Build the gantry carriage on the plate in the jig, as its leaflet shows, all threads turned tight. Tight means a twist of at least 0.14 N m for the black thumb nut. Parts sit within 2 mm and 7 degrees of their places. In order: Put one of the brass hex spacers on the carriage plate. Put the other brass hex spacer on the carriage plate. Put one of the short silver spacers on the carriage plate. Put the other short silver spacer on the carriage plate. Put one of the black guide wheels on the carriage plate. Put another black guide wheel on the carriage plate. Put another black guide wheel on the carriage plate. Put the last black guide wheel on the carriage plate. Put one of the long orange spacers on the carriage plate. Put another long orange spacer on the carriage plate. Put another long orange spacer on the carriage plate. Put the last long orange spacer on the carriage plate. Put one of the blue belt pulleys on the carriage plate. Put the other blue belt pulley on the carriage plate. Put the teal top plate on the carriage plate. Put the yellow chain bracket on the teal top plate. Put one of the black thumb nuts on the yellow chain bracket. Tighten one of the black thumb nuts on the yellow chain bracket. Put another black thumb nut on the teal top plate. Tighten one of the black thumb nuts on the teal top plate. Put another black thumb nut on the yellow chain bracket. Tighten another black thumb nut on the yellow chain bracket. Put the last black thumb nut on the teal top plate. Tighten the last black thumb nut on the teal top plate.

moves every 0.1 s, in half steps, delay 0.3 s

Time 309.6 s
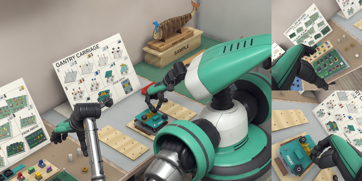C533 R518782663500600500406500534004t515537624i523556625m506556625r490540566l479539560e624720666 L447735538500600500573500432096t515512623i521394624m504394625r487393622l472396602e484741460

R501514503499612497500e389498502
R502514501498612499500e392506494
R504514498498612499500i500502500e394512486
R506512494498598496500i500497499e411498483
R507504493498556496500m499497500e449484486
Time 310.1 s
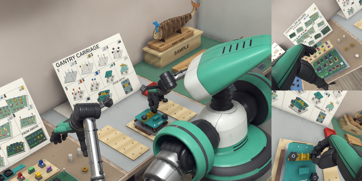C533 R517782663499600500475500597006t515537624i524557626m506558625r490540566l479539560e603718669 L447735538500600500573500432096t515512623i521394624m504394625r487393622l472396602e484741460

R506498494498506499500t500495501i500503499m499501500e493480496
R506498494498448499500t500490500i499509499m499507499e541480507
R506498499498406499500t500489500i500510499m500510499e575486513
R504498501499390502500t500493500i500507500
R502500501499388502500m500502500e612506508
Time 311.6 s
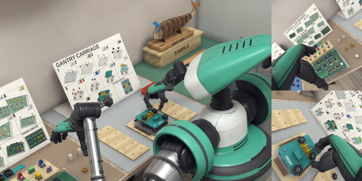C533 R518781663500600500404500529028t515526624i524568625m506568625r490540566l479539560e624718666 L447735539500600500573500432096t515512623i521394624m504394625r487393622l472396602e484741460

R500508500
R500516500
R498518499
R498516499t500504500i500498500m500497500
R500510500t500506500i500495500m500495500
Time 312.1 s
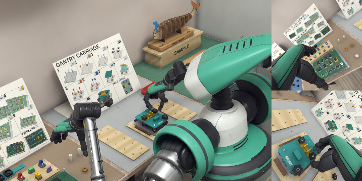C533 R518782663500600500404500529028t515526624i524568625m506568625r490540566l479539560e624717666 L447735539500600500573500432096t515512623i521394624m504394625r487393622l472396602e484741460

Rt500506500m500495500
Rt500501500i500495500m500495500
Rt500502499i500499499m500499499
Rt501514496i499494498m500494497r500500499l500500499
Rt503526491i498489496m500490495r500500497l501500497
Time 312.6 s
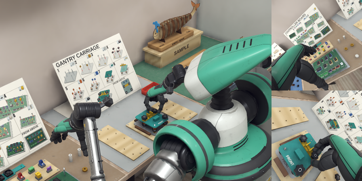C533 R518785663500600500404500529021t515528625i524565625m506564626r490540566l479539560e624718666 L447735539500600500573500432096t515512623i521394624m504394625r487393622l472396602e484741460

Rt504532487i497485495m499486494
R500500500500504500500r500500497l501501497
R500500500500522500500t503530488r500500497l501500497
R500502500500542500500t503529488l500500498
R500502500500552500500r500500497l500500498
R499500502500554500500e465494506
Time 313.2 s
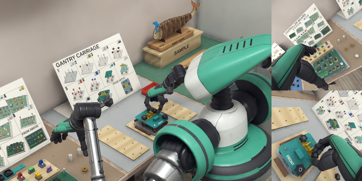C533 R518785663500600500405500531017t515531624i524564625m505563625r490540563l479539557e624718666 L447735539500600500573500432096t515512623i521394624m504394625r487393622l472396602e484741460

R501502503500556500500t509529488m500484493r500501497l500501498
R501502503501556498500
R501500503501556498500t512529489l500501498
R502500501500556500500t514529489m500485493r500501498e448492502
R500500500500554500500
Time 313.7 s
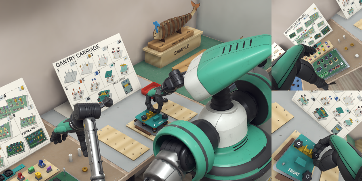C533 R517786663499600500428500569017t509532623i524562625m505564625r490540559l479540553e617718668 L447735538500600500573500432096t515512623i521394624m504394625r487393622l472396602e484741460

R498500499500554500500t515527489m499488494r499501499l500501499
R499500497500556500500t516527490i498488496m499489495r499502499
R498500499500552500500t513520494i498491497m499491496r500501500e444496495
R497500498500532500500t505506499i499496499m501499500
Rt499498500i500499499m501504501r501499500l500499501
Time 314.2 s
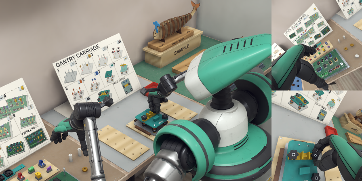C533 R518786663499600500470500596015t507532623i524562625m506562625r490542556l478541551e604717668 L447735539500600500573500432096t515512623i521394624m504394625r487393622l472396602e484741460

R494500498498502499500t500497500i500500499m501504501r500499500
R497500498t501496501i499501500m500504501
Rt502496500i499502500m500503500
Rt503494500i500504500m500505500r500499502l501500501
Rt505496500i500505500m500505500
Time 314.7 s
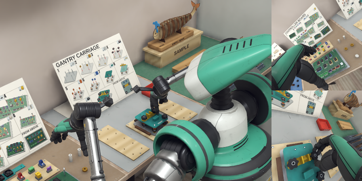C533 R518786663499600500495500600017t505532623i525564625m506562624r491542556l478541552e596717668 L447735539500600500573500432096t515512623i521394624m504394625r487393622l472396602e484741460

Rt506498501i500503500m500503500r500499506l501499505
Rt505500501i500500501r500499504
Rt504500501m500500501
Rr500500502l500500502
Rr500500502l500500502
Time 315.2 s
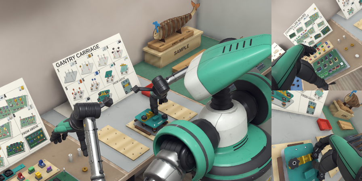C533 R517786663500600500495500600029t511525623i524569625m506568625r490540559l479540554e596717668 L447735538500600500573500432096t515512623i521394624m504394625r487393622l472396602e484741460

R500500500500492500500r500500502
R500498500500454500500r500500502l500500502
R502496501500414500500
R503496502500396500500r500500502e603500500
R503498499500392500500
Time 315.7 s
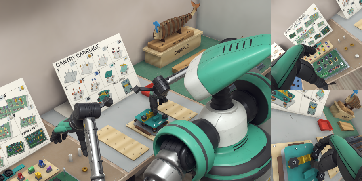C533 R517786663500600500488500599028t515525624i524568626m506569626r490540564l478539558e597717668 L447735538500600500573500432096t515512623i521394624m504394625r487393622l472396602e484741460

R501498498499398502500
R502502501499406502500t500501500i500498500m500499500
R501500503499432502500t500505500i500493500m500494500
R499498502499468502500
Rt500505500i499498499m500494499
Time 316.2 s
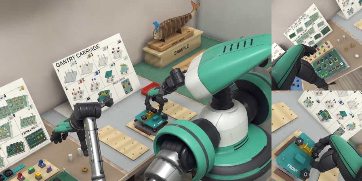C533 R518785663501600500413501550028t515525624i524568626m506568626r490540566l478539560e619718667 L447735539500600500573500432096t515512623i521394624m504394625r487393622l472396602e484741460

Rt500502499i499496499m500499499
Rt501514496i499491497m500494497r500501498l501500499
Rt503524491i498485495m499489495r500500497l501500497
Rt503522493i498487496
Ri498487496m499491496r500500497l500500497
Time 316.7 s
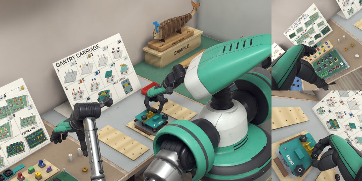C533 R518785663500600500404500529021t515528625i524564626m507564625r490540566l478540560e623719666 L447735539500600500573500432096t515512623i521394624m504394625r487393622l472396602e484741460

R501498498500516500500r500500497
R501500498500540500500m500492497l500500498e486492503
R500500500500556500500r500500497l501501498
R500500500502560501500t505524491i497486495m500490496l501501498
R498500499502560501500t508527490i496485495m500488495r500500497l500501498
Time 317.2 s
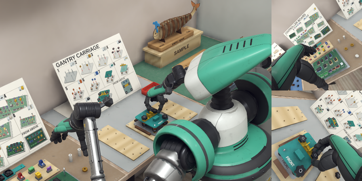C533 R518786663500600500407500538018t513530624i525563626m506562625r491540561l479540556e623719667 L447735539500600500573500432096t515512623i521394624m504394625r487393622l472396602e484741460

R500500500500562500500t511529488i496484494m499486494r499501498l500500498e446492506
R502500501501562498500l500500498
R502500501501562498500t514527490i497487495
R502500501500546500500t508513497i498494498m500493497
Rt502499501i499500500m501502501r501499500l500500501
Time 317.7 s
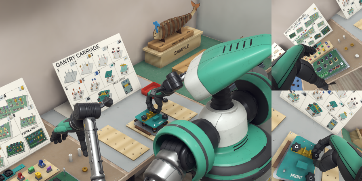C533 R517786663499600500441499581016t507531623i524560625m506563625r490540558l479541552e614717668 L447735538500600500573500432096t515512623i521394624m504394625r487393622l472396602e484741460

R499500497498506499500t502498501i500501500m501503501
Rt502497500i500501499m501504500
Rt502497500i500501500m500503500
Rt501496500i500502500m500504500
Ri500503500m500504500
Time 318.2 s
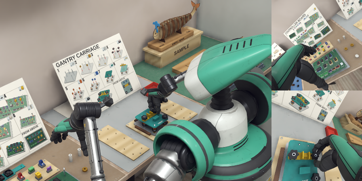C533 R518786663499600500465500593019t506530623i525563626m506564626r491540558l479541552e605717668 L447735539500600500573500432096t515512623i521394624m504394625r487393622l472396602e484741460

Rm500502500
Rt503499500i499503500r500500502l500500502
Rt505500501r499500505
Rt506500501l501498503
Rl501498503
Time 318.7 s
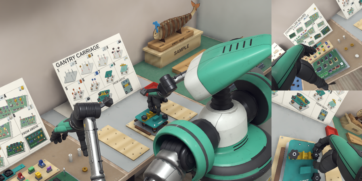C533 R517786663500600500465500594027t507526623i525566625m506569625r491540558l479541553e605717668 L447735539500600500573500432096t515512623i521394624m504394625r487393622l472396602e484741460

Rt503500500r500500502l500498503
Rr500500502l500500502
Rr500500502l500500502
R500488500r500500502
R502470501t501499500i500501500l500500501
R507472522500492500500t501497500i500502500m500502500r500501501e525484497
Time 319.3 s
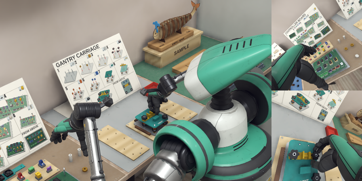C533 R517786663500600500465500594028t514526624i524568625m506569625r490539564l479539558e605717668 L447735539500600500573500432096t515512623i521394624m504394625r487393622l472396602e484741460

R519490551500484500500i500502500
R529506576500472500500
R535516589500458500500l500500501
R536520595500452500500
R536522595500450500500
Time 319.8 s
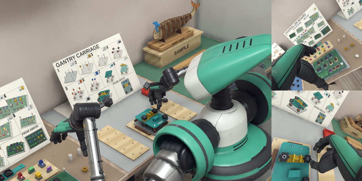C533 R520782670500600500457500590032t515523624i524570625m506570625r490540566l479539559e611715668 L447735538500600500573500432096t515512623i521394624m504394625r487393622l472396602e484741460

R533520586501454503500
R527518575501462503500
R523516560500474500500
R516514541500486500500
R509508523
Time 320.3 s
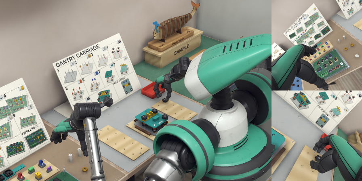C533 R529787695500600500423500564033t515523624i524570625m506570625r490540566l478539560e630721665 L447735539500600500573500432096t515512623i521394624m504394625r487393622l472396602e484741460

R503502509
hold
hold
R500510500
R500520500e493496503
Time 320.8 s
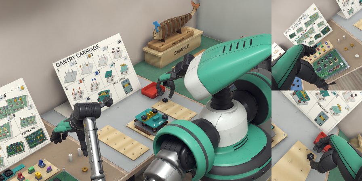C533 R532790703500600500418500557033t515523624i524570625m506570625r490540566l478539560e631722664 L447735539500600500573500432096t515512623i521394624m504394625r487393622l472396602e484741460

R500526500
R497524501502500501500
R498522499
R501516498
R503508499
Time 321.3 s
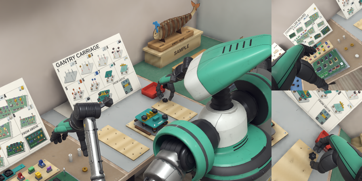C533 R532794703500600500418500557033t515523624i524570625m506570625r490540566l478539560e630722665 L447735539500600500573500432096t515512623i521394624m504394625r487393622l472396602e484741460

R500502500
hold
Rt500502500i500497500m500497500
Rt500508500i500492500m500491500
Rt500506500i500494500m500495500
Rt500505499i500498499m500498499r500500499l501501499
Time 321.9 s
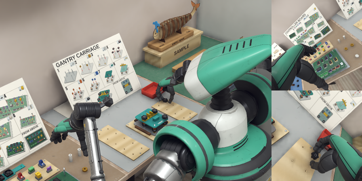C533 R532797703499600501418499557033t515523624i524570625m506570625r490540566l478539560e630723665 L447735539500600500573500432096t515512623i521394624m504394625r487393622l472396602e484741460

Rt500509498i499497499m500497498r500500497l501501497
Rt501513496i499494498m500494497
Rr500500497l501500497
Rt501511497i499493498m500493498r500500497l500500498
Rl500500498
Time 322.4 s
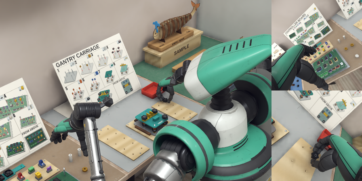C533 R532797703499600501418499557021t515529624i524565625m506565625r490540565l479539559e630723665 L447735539500600500573500432096t515512623i521394624m504394625r487393622l472396602e484741460

Rr500500497l500500498
Rl500501498
R500498500r500501497l500501498
R500486500
R500472500r500501498l500501498
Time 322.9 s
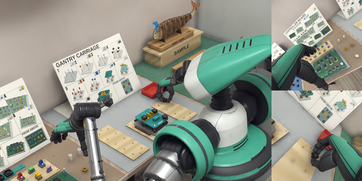C533 R532797703499600501418499557019t516530624i524564625m507564625r490540560l479540555e630723665 L447735539500600500573500432096t515512623i521394624m504394625r487393622l472396602e484741460

R498454492500494500500
R495442478500484500500
R491442456501466498500r499501499
R487450439501450498500
R484464430498442499500
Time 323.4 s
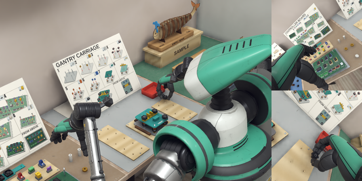C533 R532791702499600501417499555019t516530624i524564625m507564625r490541557l478541552e631722664 L447735539500600500573500432096t515512623i521394624m504394625r487393622l472396602e484741460

R481476426498440499500
R481486423499440502500e491492503
R481492423499442502500
R482494421498442499500
R482500421498440499500
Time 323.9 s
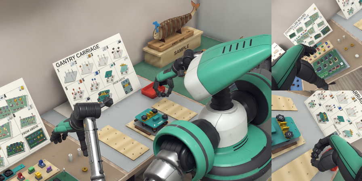C533 R528780686500600502401500514019t516530624i524564625m506563625r490542556l478541551e633721664 L447735539500600500573500432096t515512623i521394624m504394625r487393622l472396602e484741460

R479500422498440499500
R481500423498442499500
R482502421499442502500e455498511
R482504421499442502500e450498511
R483508427500452500500e447496508
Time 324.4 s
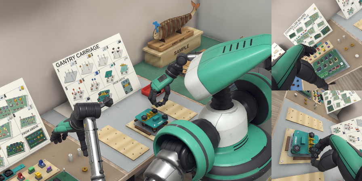C533 R523779665499600501408500460019t516530624i524564625m506563625r490542556l478541551e626720666 L447735539500600500573500432096t515512623i521394624m504394625r487393622l472396602e484741460

R483512434498464499500
R488514452498480499500
R495516471500492500500
R497510486
hold
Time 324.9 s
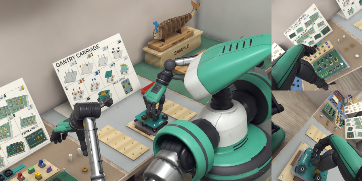C533 R518780645499600501437500423019t516530624i524564625m506563625r490542556l478541551e613719668 L447735539500600500573500432096t515512623i521394624m504394625r487393622l472396602e484741460

Rt499512497m499495498r500501499
R502500501
hold
R502504501
R501510503
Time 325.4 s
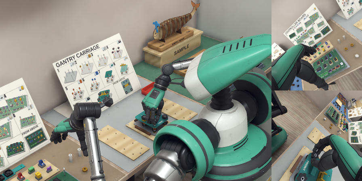C533 R517783641499600501440500420019t515530624i524564625m506563625r490542556l478541551e611720668 L447735539500600500573500432096t515512623i521394624m504394625r487393622l472396602e484741460

R501512503
R500512500500506500500
R501508498500540500500
R502504501500574500500t502511497
R503500499500582500500e540480493
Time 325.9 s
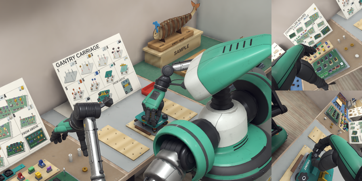C533 R517785641499600501439500420019t514530624i524564625m506564625r490543556l478541551e611721669 L447735539500600500573500432096t515512623i521394624m504394625r487393622l472396602e484741460

R503500499500578500500
R501502498500574500500
R501502498500576500500e508514498
R501500498500580500500
R501500498502586501500
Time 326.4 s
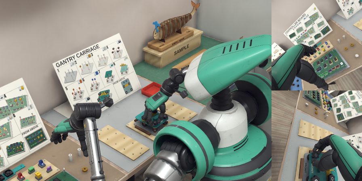C533 R517785641500600501406500466019t514531624i524564625m506564625r490543556l478541551e619718667 L447735538500600500573500432096t515512623i521394624m504394625r487393622l472396602e484741460

R498500499502590501500
R498500499502594501500
R498500499502586501500
R500500500501552498500
R500500500501518498500t503511497
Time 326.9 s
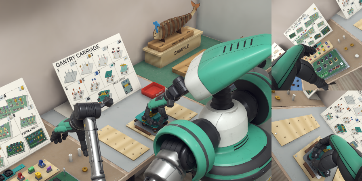C533 R517786640500600500409500540019t514530624i524564625m505564625r490543556l478541551e616720668 L447735539500600500573500432096t515512623i521394624m504394625r487393622l472396602e484741460

hold
hold
Rt502508498i499496499m500496499
Rt500502500i500499500m500499500
Rt500499500i500501500m500501500
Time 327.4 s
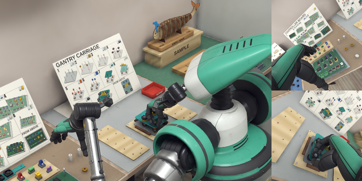C533 R517786640499600500432499573019t515530624i524564625m505564625r490543556l478541551e605722669 L447735538500600500573500432096t515512623i521394624m504394625r487393622l472396602e484741460

Rt500499500i500501500m500502500
Rt500498500i500502500m500502500
Ri500502500m500502500
hold
Rt500498500m500501500r500499502l500499502
R500496500m500501500r500497503l500499504
R500484500i500501500m501501500r500498506l500499503
R500476500500490500500t501503500i500498500m501497500r500499508l501498506
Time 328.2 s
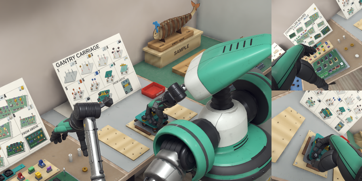C533 R517786640500600501432499573025t514527624i524567625m506567625r490543556l478541551e605722669 L447735539500600500573500432096t515512623i521394624m504394625r487393622l472396602e484741460

R502480501500450500500t501509500i500492500m501491500l501499505
R504490501498412499500t501502500i500498500m500499500e585496494
R504496501500402500500t501509498i499496499m499496498r500501500l501500500e578490491
R502498501500408500500t500501500i500498500m500497500r500500501l500500501
R499500502499414502500t500502501i500497501
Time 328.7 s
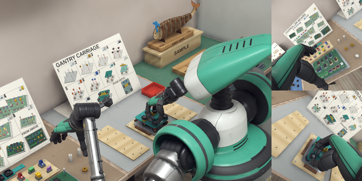C533 R517782640500600501416500554017t515531624i524563625m507562625r490540565l479539559e610721669 L447735538500600500573500432096t515512623i521394624m504394625r487393622l472396602e484741460

R498500503497416501500t499500501i500497501m500497501
R499500504499418502500t500503500i500495500m500497500
R498498503499416502500t500508498i499495499m500496499r500500499l501500499
R499498502499412502500t502518493i498491496m499491496r500500497l501500497e464524508
R497500501500408500500t500499500i500499500m500501500r500500499l501500500
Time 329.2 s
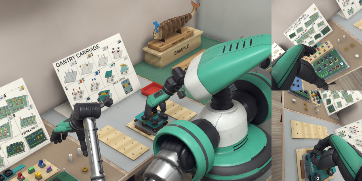C533 R518782641500600501403500475010t515534624i524560626m506559625r490540566l478539560e622720667 L447735538500600500573500432096t515512623i521394624m504394625r487393622l472396602e484741460

R497500501500400500500t500502500i500498500m500499500l500500499
R497500501498392499500t500495502i500501501m500502501r500500497l500500497
R498500499498390499500t500496502i500502501m500502501r500500501l500500501
R498500499500390500500m500502501l500500502e399504489
R498500499502390501500r500500502l500500502e399490482
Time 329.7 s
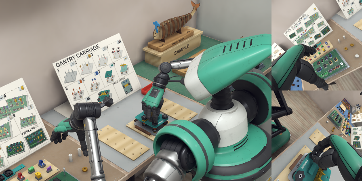C533 R517782641499600501457500410000t516541623i523554625m506555624r490540565l479539558e610725669 L447735539500600500573500432096t515512623i521394624m504394625r487393622l472396602e484741460

R498498499501410498500r500500501l500500501
R499500502501454498500
hold
R502500501503498499500
hold
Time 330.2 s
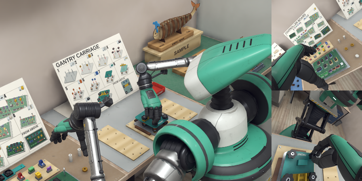C533 R516781641499600499545499411005t515537625i523556626m506556625r490540566l478539559e585726666 L447735538500600500573500432096t515512623i521394624m504394625r487393622l472396602e484741460

hold
R500508500e502496501
R502516501502508501500e508498503
R502512501502548501500e540502512
R502512504500592500500i501501500e581504519
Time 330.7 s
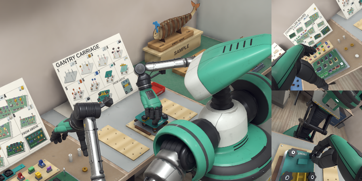C533 R517782641499600500547500411005t515537625i523556626m506556625r490540566l478539560e583726665 L447735539500600500573500432096t515512623i521394624m504394625r487393622l472396602e484741460

R502512504499614502500i501502500e602504519
R501512506500618500500i501503501e609498512
R502512504500618500500i501504501e603492503
R502512504500616500500m500500501e596488496
R503512502500604500500i500504502e576488492
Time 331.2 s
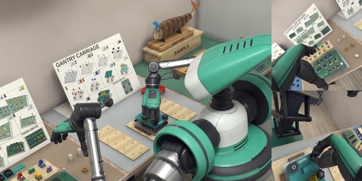C533 R517782641499600501481500402004t515537625i524554624m506556625r490540566l478539560e597725668 L447735538500600500573500432096t515512623i521394624m504394625r487393622l472396602e484741460

R502512501500592500500e555488493
R502512501500586500500i500504502e538490493
R502512501500584500500m501501501e522492495
R503514502500582500500i501505502e508502498
R502514501500584500500i501506502m501502501e489508502
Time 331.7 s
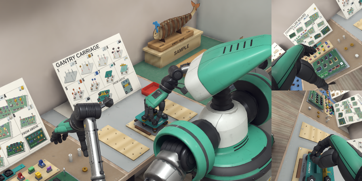C533 R517782640499600501409500459003t515537625i523555625m506556625r490540566l478539560e619722668 L447735538500600500573500432096t515512623i521394624m504394625r487393622l472396602e484741460

R502514501499588497500m500502501
R500514500499594497500
R500514500499602497500i501506501
R500514500498612499500e388504503
R499514502498618499500i501507502m500502501e375504495
